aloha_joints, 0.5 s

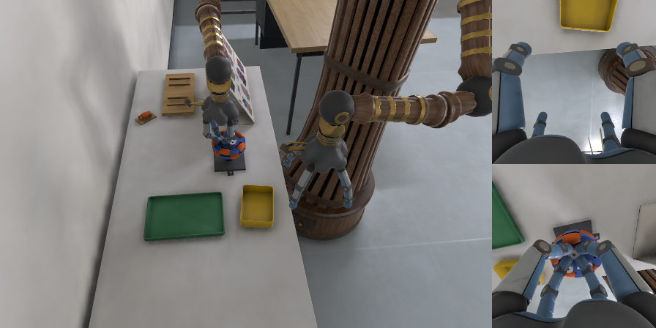R joints 39 54 -98 88 54 -82 -118, 658 -132 126, 0 0 -100, -99 14 0, 16, tips 0 -18 178, 18 0 178, 0 18 177, -18 0 177. L joints 57 45 -86 99 46 -99 127, 642 266 197, 0 0 -100, 0 -100 0, 195, tips 0 110 179, 110 0 179, 0 -110 179, -110 0 179. Torso joints 582. Base. Camera 1257 544 991, -49 -45 -75, -69 72 2
[0.997, 0.794, -1.507, 1.728, 0.802, -1.724, 2.213, 1.00, 0.000, 0.110, 0.179, 0.110, 0.000, 0.179, 0.000, -0.110, 0.179, -0.110, 0.000, 0.179, 0.686, 0.948, -1.715, 1.528, 0.941, -1.429, -2.063, 0.08, 0.000, -0.018, 0.178, 0.018, 0.000, 0.178, 0.000, 0.018, 0.177, -0.018, 0.000, 0.177, 0.582, 0.000, 0.000, 0.000]

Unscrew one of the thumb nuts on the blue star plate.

[0.997, 0.794, -1.507, 1.728, 0.803, -1.724, 2.213, 1.00, 0.000, 0.110, 0.179, 0.110, 0.000, 0.179, 0.000, -0.110, 0.179, -0.110, 0.000, 0.179, 0.678, 1.012, -1.780, 1.533, 1.005, -1.370, -2.492, 0.11, 0.000, -0.020, 0.178, 0.021, 0.000, 0.177, -0.001, 0.020, 0.177, -0.020, 0.000, 0.177, 0.581, 0.000, 0.000, 0.000]
